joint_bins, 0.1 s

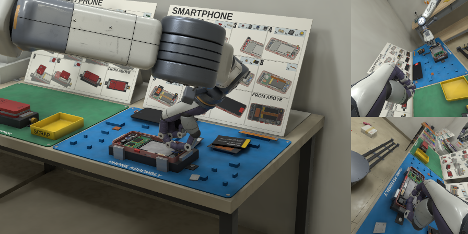R joints 40 78 -61 87 121 -59 -84, 448 -430 34, 0 0 -100, 29 96 0, 0, tips 18 40 106, 20 51 108, 6 45 64, -10 42 58, -22 41 52. L joints 75 5 -48 44 -88 81 123, 664 -38 227, -5 -20 -98, -3 98 -20, 0, tips 14 -39 123, 21 -48 125, 4 -49 124, -12 -51 122, -28 -53 110. Torso joints 725. Base. Camera -652 -806 561, 88 31 -36, 32 -95 -1

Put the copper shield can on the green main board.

128 129 129 129 128 127 129 2 128 128 128 128 128 128 128 128 128 128 128 128 128 128 128 128 128 128 127 128 128 128 0 128 128 128 128 128 128 128 128 128 128 128 128 128 128 128 128 128 128 128
